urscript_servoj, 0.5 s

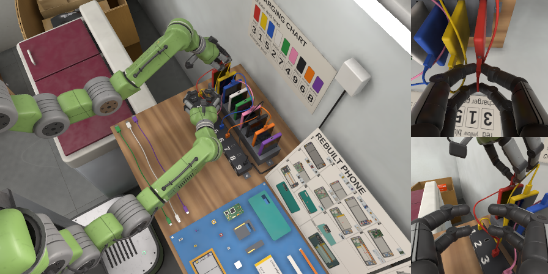R joints -13 6 46 44 87 -66 35, 648 135 162, 39 89 -24, 92 -40 0, 24, tips 19 -20 131, 18 20 130, -18 20 130, -18 -20 130. L joints 2 32 34 51 35 -95 -65, 781 199 198, 61 -9 -79, 6 100 -6, 1, tips 18 7 145, 18 -10 145, -18 -6 147, -18 4 146. Torso joints 734. Base. Camera 366 -433 1172, 19 37 -91, 87 -49 -2
servoj([-0.2292, 0.1081, 0.8013, 0.7679, 1.5141, -1.1535, 0.6151]) # right
rq_move(206) # right
set_thumb([0.019, -0.020, 0.131]) # right
set_index([0.018, 0.020, 0.130]) # right
set_middle([-0.018, 0.020, 0.130]) # right
set_ring([-0.018, -0.020, 0.130]) # right
servoj([0.0420, 0.5596, 0.5877, 0.8944, 0.6145, -1.6569, -1.1374]) # left
rq_move(253) # left
set_thumb([0.018, 0.007, 0.145]) # left
set_index([0.018, -0.010, 0.145]) # left
set_middle([-0.018, -0.006, 0.147]) # left
set_ring([-0.018, 0.004, 0.146]) # left
set_torso([0.734])
set_base([0.000, 0.000, 0.0000])

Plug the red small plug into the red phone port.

servoj([-0.2283, 0.1228, 0.7917, 0.7565, 1.5165, -1.1527, 0.6106]) # right
set_thumb([0.019, -0.021, 0.131]) # right
servoj([0.0408, 0.5656, 0.5549, 0.8771, 0.5955, -1.6146, -1.1585]) # left
rq_move(255) # left
set_thumb([0.019, -0.023, 0.126]) # left
set_index([0.018, 0.031, 0.115]) # left
set_middle([-0.018, 0.037, 0.113]) # left
set_ring([-0.018, -0.038, 0.114]) # left
